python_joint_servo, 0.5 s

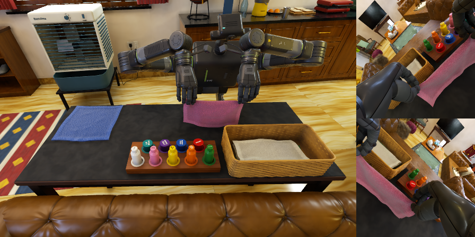R joints 142 50 -78 110 -92 91 -130, 561 -186 153, 0 0 -100, 98 18 0, 0, tips 17 46 121, 22 61 126, 3 56 125, -13 52 122, -28 54 109. L joints 145 23 -82 101 85 -90 69, 561 14 154, 0 0 -100, -99 17 0, 0, tips 15 -46 121, 16 -60 126, 4 -57 125, -13 -51 122, -27 -54 110. Torso joints 37. Base. Camera 1185 -229 572, -77 -1 -64, 0 100 -2
right.servo_j([2.472, 0.880, -1.360, 1.913, -1.612, 1.582, -2.267])
right.gripper.move(0.000)
right.move_thumb(0.017, 0.046, 0.121)
right.move_index(0.022, 0.061, 0.126)
right.move_middle(0.003, 0.056, 0.125)
right.move_ring(-0.013, 0.052, 0.122)
right.move_little(-0.028, 0.054, 0.109)
left.servo_j([2.526, 0.409, -1.431, 1.756, 1.482, -1.577, 1.200])
left.gripper.move(0.000)
left.move_thumb(0.015, -0.046, 0.121)
left.move_index(0.016, -0.060, 0.126)
left.move_middle(0.004, -0.057, 0.125)
left.move_ring(-0.013, -0.051, 0.122)
left.move_little(-0.027, -0.054, 0.110)
torso.move(0.037)
base.move(0.000, 0.000, 0.000)

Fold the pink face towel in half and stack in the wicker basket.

right.servo_j([2.478, 0.866, -1.358, 1.902, -1.610, 1.588, -2.264])
right.move_thumb(0.019, 0.070, 0.108)
right.move_index(0.020, 0.040, 0.118)
right.move_middle(0.004, 0.049, 0.121)
left.servo_j([2.531, 0.411, -1.425, 1.746, 1.488, -1.583, 1.188])
left.move_thumb(0.019, -0.069, 0.108)
left.move_index(0.019, -0.038, 0.117)
left.move_middle(0.005, -0.049, 0.121)
left.move_little(-0.027, -0.053, 0.110)
